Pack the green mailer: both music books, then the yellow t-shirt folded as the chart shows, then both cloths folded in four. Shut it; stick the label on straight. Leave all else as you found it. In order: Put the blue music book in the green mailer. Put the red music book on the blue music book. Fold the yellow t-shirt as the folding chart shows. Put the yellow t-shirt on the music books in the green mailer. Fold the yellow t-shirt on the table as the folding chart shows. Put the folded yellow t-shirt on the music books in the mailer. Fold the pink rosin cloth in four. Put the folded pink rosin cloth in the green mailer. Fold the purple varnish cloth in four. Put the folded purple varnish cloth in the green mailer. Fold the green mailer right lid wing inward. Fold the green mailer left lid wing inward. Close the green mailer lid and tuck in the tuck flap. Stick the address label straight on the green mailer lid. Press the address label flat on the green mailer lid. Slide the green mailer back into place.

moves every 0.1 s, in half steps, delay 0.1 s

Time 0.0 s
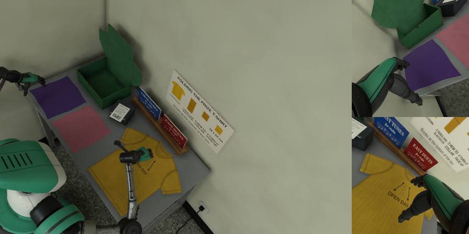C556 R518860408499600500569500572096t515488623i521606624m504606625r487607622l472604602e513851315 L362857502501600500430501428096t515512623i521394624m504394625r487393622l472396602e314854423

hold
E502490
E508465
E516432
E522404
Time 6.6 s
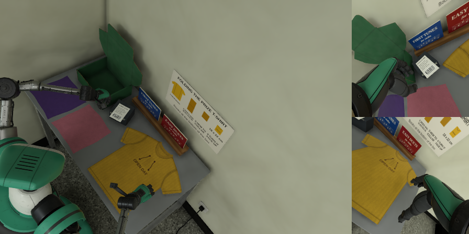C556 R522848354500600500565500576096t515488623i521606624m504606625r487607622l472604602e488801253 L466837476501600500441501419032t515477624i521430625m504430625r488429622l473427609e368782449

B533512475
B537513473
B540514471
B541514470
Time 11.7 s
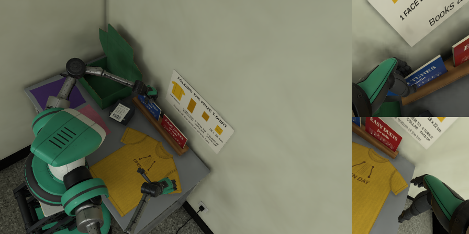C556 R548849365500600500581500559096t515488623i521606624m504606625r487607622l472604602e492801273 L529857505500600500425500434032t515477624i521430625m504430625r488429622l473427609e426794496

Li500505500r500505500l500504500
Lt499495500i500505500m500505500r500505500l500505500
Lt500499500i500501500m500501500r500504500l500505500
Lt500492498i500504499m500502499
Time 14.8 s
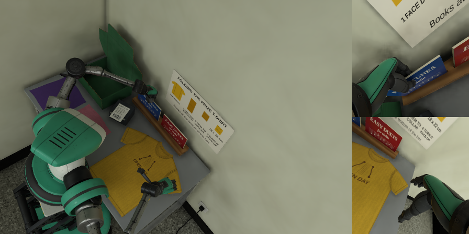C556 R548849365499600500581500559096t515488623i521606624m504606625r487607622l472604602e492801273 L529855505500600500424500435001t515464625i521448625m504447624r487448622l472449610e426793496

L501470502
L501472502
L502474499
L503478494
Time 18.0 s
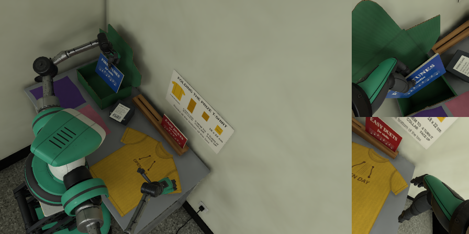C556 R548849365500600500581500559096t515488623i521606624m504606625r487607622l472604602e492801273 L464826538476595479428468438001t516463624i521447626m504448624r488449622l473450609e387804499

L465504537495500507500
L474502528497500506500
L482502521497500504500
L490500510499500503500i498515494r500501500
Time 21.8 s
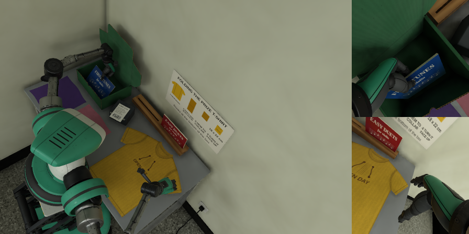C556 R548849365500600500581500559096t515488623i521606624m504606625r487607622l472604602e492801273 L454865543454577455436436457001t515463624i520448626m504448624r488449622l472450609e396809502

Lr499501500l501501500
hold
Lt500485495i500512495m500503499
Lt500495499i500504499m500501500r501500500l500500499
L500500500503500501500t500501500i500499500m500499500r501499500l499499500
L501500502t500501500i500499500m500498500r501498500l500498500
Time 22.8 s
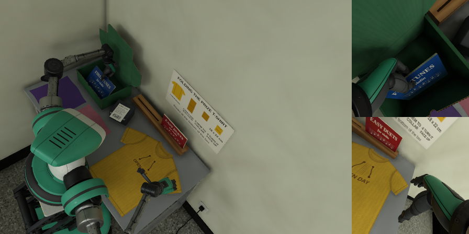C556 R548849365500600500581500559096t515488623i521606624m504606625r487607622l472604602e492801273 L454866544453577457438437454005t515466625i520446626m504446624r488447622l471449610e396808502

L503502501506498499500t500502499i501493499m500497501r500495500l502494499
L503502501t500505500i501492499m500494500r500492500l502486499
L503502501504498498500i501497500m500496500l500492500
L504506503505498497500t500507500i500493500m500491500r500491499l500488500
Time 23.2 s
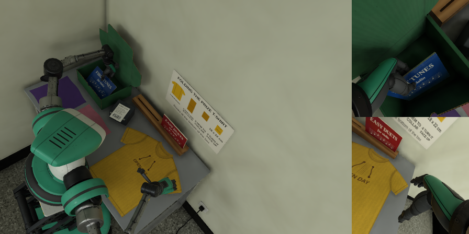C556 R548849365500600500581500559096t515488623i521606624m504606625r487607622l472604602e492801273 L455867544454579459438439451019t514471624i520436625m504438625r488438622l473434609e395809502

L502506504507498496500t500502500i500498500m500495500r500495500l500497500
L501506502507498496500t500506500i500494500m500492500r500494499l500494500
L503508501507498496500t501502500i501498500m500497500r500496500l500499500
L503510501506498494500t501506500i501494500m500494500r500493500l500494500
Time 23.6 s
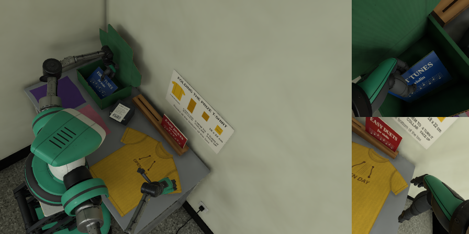C556 R548849365499600500581500559096t515488623i521606624m504606625r487607622l472604602e492801273 L456868545457582462437443447030t514475624i521432625m504431625r488432621l473428609e393810502

L504510503506498494500t500502500i500497500m500498500r500497500l500497500
L504510503508498494500t500505500i500495500m500495500r500495500l500493500
L501510502508500494500t500503500m500498500r500498500
L501512502509500491500t500504500i500496500m500497500r500496500l500495500
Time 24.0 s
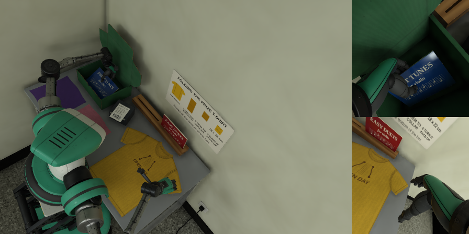C556 R548849365499600500581500559096t515488623i521606624m504606625r487607622l472604602e492801273 L456871546461585466436448444039t515480624i521426625m504426625r488426621l472422609e390812502

L501514502508500489500m500498500
L501516502510500488500t500503500i500497500m500497500r500497500l500497499
L501516502510500488500t500503500m500497500r500498500
L504512503511500487500
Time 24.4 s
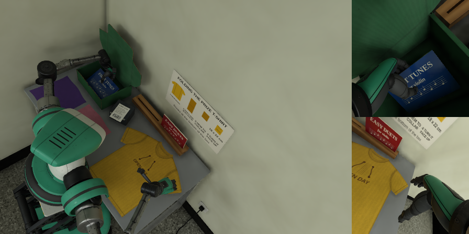C556 R548849365499600500581500559096t515488623i521606624m504606625r487607622l472604602e492801273 L457875546468591472432458441047t515484624i521422625m504422625r488422621l472417608e384816501

L506508503511500487500l500501500
L508504507514500484500l500502501
L512504510516500483500
L512504510516500483500l500502501
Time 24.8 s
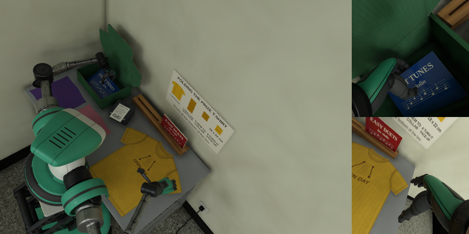C556 R548849365499600500581500559096t515488623i521606624m504606625r487607622l472604602e492801273 L459876548477595480428469438049t515485624i521422625m504421625r488422621l472418609e379821499

L512504510514500484500l500501500
L509504509511500487500
L508502507509500491500
hold
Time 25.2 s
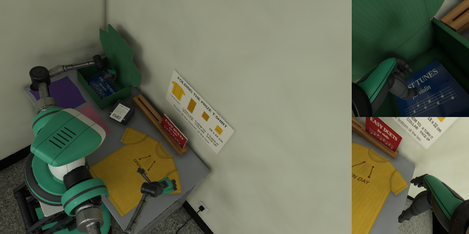C556 R548849365500600500581500559096t515488623i521606624m504606625r487607622l472604602e492801273 L462877550487598489426483435049t515485624i521422625m504421625r488421621l472419609e376824498

hold
hold
L497482499501500497500t500498500i500501500r500502500l500502500
L496464497503500496500t501493500i500503500m500502500r500503500l500504500
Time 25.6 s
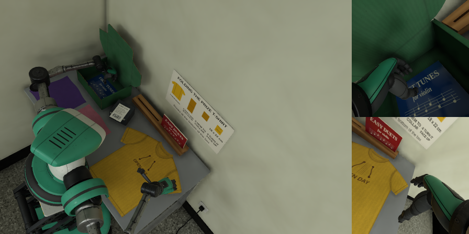C556 R548849365499600500581500559096t515488623i521606624m504606625r487607622l472604602e492801273 L462877550488599490425484435049t515485624i521422625m504421625r488421621l472419609e376825498

L495446496506500494500t500499500i500500501m500501500l500503500
L495438496505500493500t500494500i500503500m500502500r500503500l500503500
L496436493505500493500t500499500m500502500
L501440488506500494500m500501500r500503500l500502500
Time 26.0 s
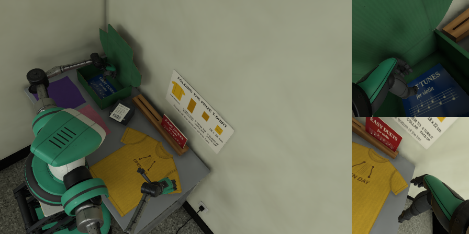C556 R548849365499600500581500559096t515488623i521606624m504606625r487607622l472604602e492801273 L461866550493600493425490435042t515480624i521424626m504423625r488425621l472423609e373828496

L507442478506500494500t500492499i500505500m500503500
L514442470504500495500t500498500i500503500m500504500r500502500l500502500
L518444466504500495500t500497500m500501500
L520448465504500495500t500502501i500501500m500501500r500502500l500502500
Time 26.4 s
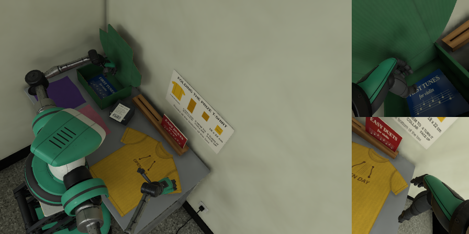C556 R548849365500600500581500559096t515488623i521606624m504606625r487607622l472604602e492801273 L463854545497600498425496434033t515476624i521428625m504427625r488428621l472425609e373828496

L517460468503500496500t500501500l500502500
L515470476503500496500t500495499i500504500m500502500
L507484487t499500500i499500500m501500500
Lt500496500i500502500m500501500
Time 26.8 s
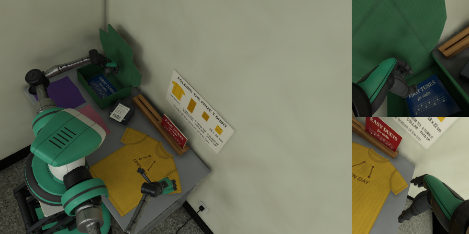C556 R548849365499600500581500559096t515488623i521606624m504606625r487607622l472604602e492801273 L467846539500600500425500434030t515474624i521431625m504427625r488429621l472427609e373827496

Lt500503501i500499500m500502500
hold
hold
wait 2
Le502506499
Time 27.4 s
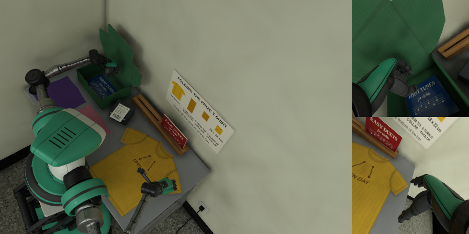C556 R548849365500600500581500559096t515488623i521606624m504606625r487607622l472604602e492801273 L466846539500600500425500434032t515477625i521430625m504429625r488429621l472427609e373827496

Le504516500
hold
Le508516502
Le508520502
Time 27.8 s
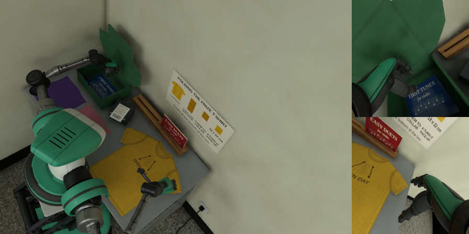C556 R548848365500600500581500559096t515488623i521606624m504606625r487607622l472604602e492801273 L466846539500600500425500434032t515477625i521430625m504429625r488429621l472427609e374830497

Le514526504
Le513528502
Le517534502
Le522540502
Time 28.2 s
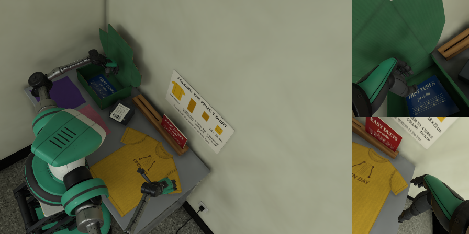C556 R548848365500600500581500559096t515488623i521606624m504606625r487607622l472604602e492801273 L466846539500600500425500434032t515477625i521430625m504429625r488429621l472427609e377836497

L506498494e522530504
L518496483
L531492472
L538490464
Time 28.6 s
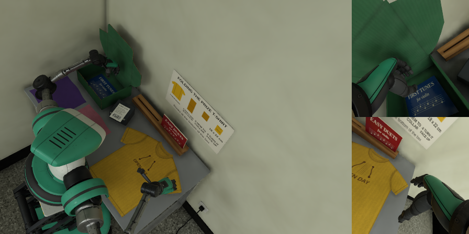C556 R548849365499600500581500559096t515488623i521606624m504606625r487607622l472604602e492801273 L469846537500600500425500434032t515477625i521430625m504429625r488429621l472427609e380837498

L543488461
L551488455499500498500
L561486445
L573486436
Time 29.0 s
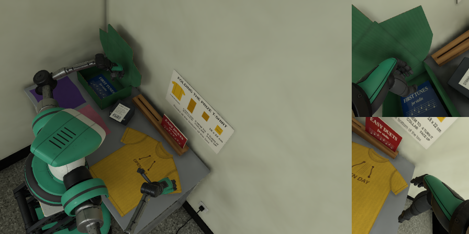C556 R548848364500600500581500559096t515488623i521606624m504606625r487607622l472604602e492801273 L478843528500600500425500434032t515477625i521430625m504429625r488429621l472427609e388836501

L578484433
L579486431
L577488432
L574492435
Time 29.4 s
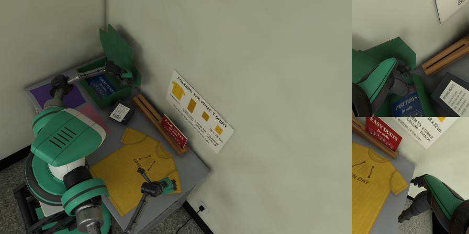C556 R548849365500600500581500559096t515488623i521606624m504606625r487607622l472604602e492801273 L494840514500600500425500434032t515477625i521430625m504429625r488429621l472427609e409842503

L575498437
L579500440
L582500438
L587500438
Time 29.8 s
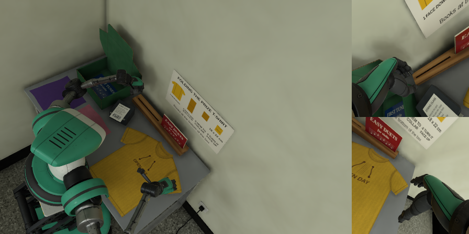C556 R548849365500600500581500559096t515488623i521606624m504606625r487607622l472604602e492801273 L510840502500600500425500434032t515477625i521430625m504429625r488429621l472427609e428843500

L590502436e584488471
L591502438
L591502438
L591502438
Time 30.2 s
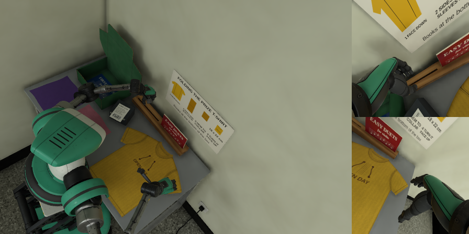C556 R548849365500600500581500559096t515488623i521606624m504606625r487607622l472604602e492801273 L531840487499600500425499434032t515477625i521430625m504429625r488429621l472427609e446840492

L591502440
L585502443
L580504446
L574504447e551472452
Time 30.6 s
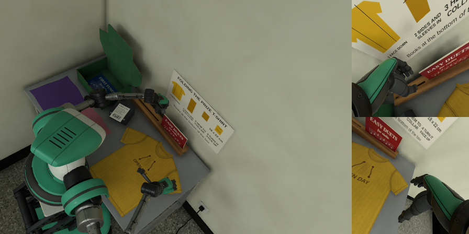C556 R548849365500600500581500559096t515488623i521606624m504606625r487607622l472604602e492801273 L547841476499600500425499434032t515477625i521430625m504429625r488429621l472427609e461836481

L568508450e542464460
L565512452e538468457
L563518453e538478448
L551522459
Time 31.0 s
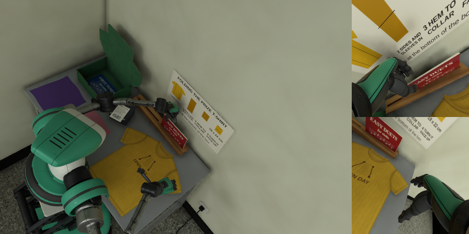C556 R548849365500600500581500559096t515488623i521606624m504606625r487607622l472604602e492801273 L562843465499600500425499434032t515477625i521430625m504429625r488429621l472427609e470829471

L535526472
L518532488
L505536497
L500538500
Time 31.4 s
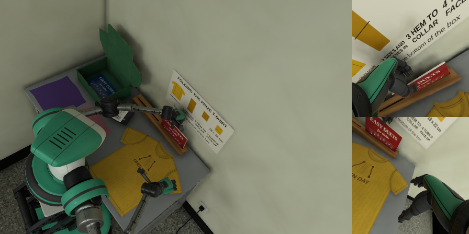C556 R548849365499600500581500559096t515488623i521606624m504606625r487607622l472604602e492801273 L568848460499600500425500434032t515477625i521430625m504429625r488429621l472427609e472830466

L498538501
L500534500
L500526500
L500514500
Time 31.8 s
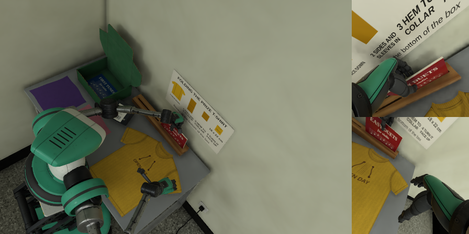C556 R548849365499600500581500559096t515488623i521606624m504606625r487607622l472604602e492801273 L568856460500600500425500434032t515477625i521430625m504429625r488429621l472427609e471835467

hold
hold
Lt500497500i500502500m500502500r500502500l500502500
Lt500494500i500505500m500505500r500505500l500505500
Ll500505500
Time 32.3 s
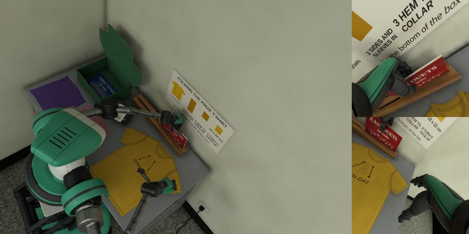C556 R548849365500600500581500559096t515488623i521606624m504606625r487607622l472604602e492801273 L568857460500600500425500434028t515474625i521432625m504431625r488431621l472429609e471835467

Lt500495500i500505500m500505500r500505500l500505500
Lt500499499i500501500m500500501r500504500l500504500
Lt500492498i500504499m500502500
Lt500496500i500504500m500504500r500503500l500504500
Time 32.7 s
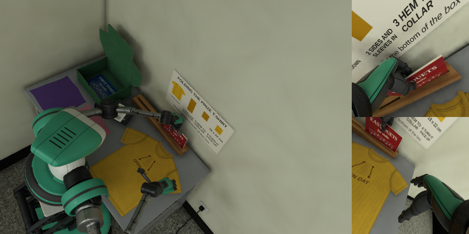C556 R548849365499600500581500559096t515488623i521606624m504606625r487607622l472604602e492801273 L568857460500600500425500434019t515469624i521436625m504435626r488437621l472435609e471835467

Li500504500m500506499r500505500l500505500
Lt500499501i500503501m500505500l500505500
Lt500497500i500505500m500505500r500505500l500505500
Lt500495500i500505500m500505500r500505500l500505500
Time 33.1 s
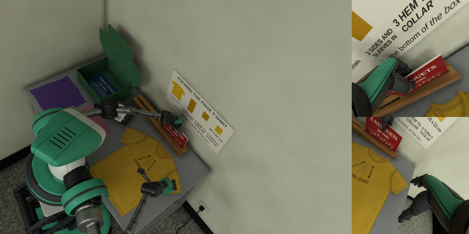C556 R548849365499600500581500559096t515488623i521606624m504606625r487607622l472604602e492801273 L568857460500600500425500434009t515465624i521441626m504441625r488442622l472440609e471835467

Li500506500m500505500r500505500l500505500
Lt500496500i500506500m500505500r500505500l500505500
Lt500498500m500501500r500501500l500504500
Lt501489497i500504498m500501499r500501499l500503500
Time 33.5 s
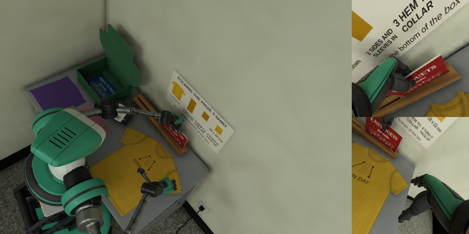C556 R548849365500600500581500559096t515488623i521606624m504606625r487607622l472604602e492801273 L568857460500600500425500434004t515465625i521447626m504446626r488446622l472446609e471835467

Lt502480492i499506496m500502498r500502499
Lt503475489i499509495m500505497r500503499
Lt502477490l501502499
Lt502479491
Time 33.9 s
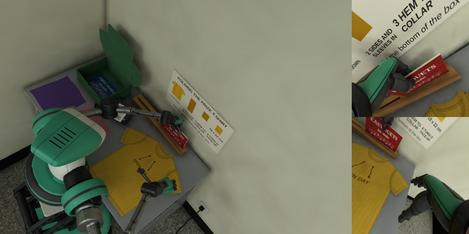C556 R548849365499600500581500559096t515488623i521606624m504606625r487607622l472604602e492801273 L568857460500600500424500435001t515462624i521446625m504446625r487446621l472446609e471835467

Lr501504498
hold
hold
hold
Lr500502499
L498498501
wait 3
L500492500
L500486500
L500478500
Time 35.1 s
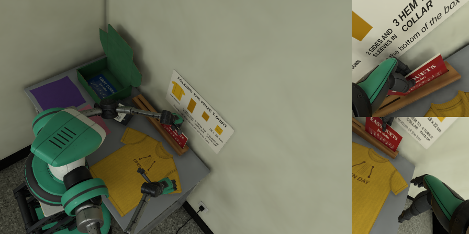C556 R548849365499600500581500559096t515488623i521606624m504606625r487607622l472604602e492801273 L568856460500600500424500435001t515462624i521446625m504446625r487446621l472446609e471834467

L500474500
L500468500
L500466500
L500466500
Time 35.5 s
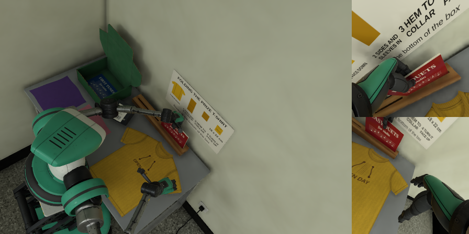C556 R548849365499600500581500559096t515488623i521606624m504606625r487607622l472604602e492801273 L568850460500600500424500435001t515462624i521446625m504446625r487446621l472446609e472831467

L496464502
L482460505
L465452507t501480492i499512495
L445446511e473482546
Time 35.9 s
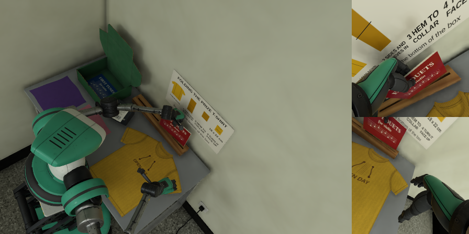C556 R548849365499600500581500559096t515488623i521606624m504606625r487607622l472604602e492801273 L566844461500600500425500434001t516461624i521445625m504446625r488447621l473448609e471829468

L432444516e459466563
L421448522e450466568
L417454526e448480560
L419464532e450496551
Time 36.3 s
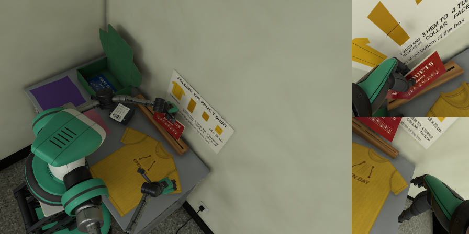C556 R548849365499600500581500559096t515488623i521606624m504606625r487607622l472604602e492801273 L552833464501600500425501434000t516461624i520445625m504446625r488447621l473448609e462823481

L424474536e450502547
L424482545e443498551
L421484551497500504500e425478556
L416484559496500505500e416474554
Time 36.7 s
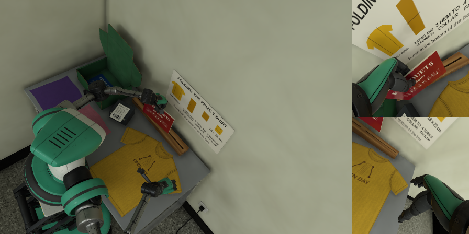C556 R548849365499600500581501559096t515488623i521606624m504606625r487607622l472604602e492801273 L534828474500600500425500434000t516461624i520445625m504446625r488447621l473448609e449822492

L413482562496500505500e416484547
L411488568495500507500t500481492i500513495e413490542
L412488572495500507500e408488536
L411488575495500507500e409492528
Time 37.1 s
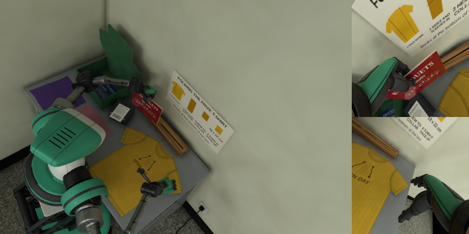C556 R548849365499600500581500559096t515488623i521606624m504606625r487607622l472604602e492801273 L518825486497600497425496434000t515461624i520445625m504446625r488447621l473448609e431819501

L411490575495500507500e414500521
L414494573495500507500e422504515
L421492572495500507500e428502509
L426496569493500508500
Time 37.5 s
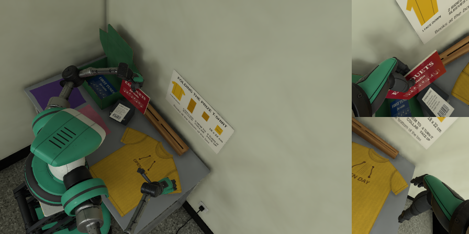C556 R548849365499600500581500559096t515488623i521606624m504606625r487607622l472604602e492801273 L500824501493600494425491435000t515461624i520445626m504446625r488447621l473448609e413820505

L429496567492500506500
L432498568492500506500
L434500567493500508500
L433504570493500508500
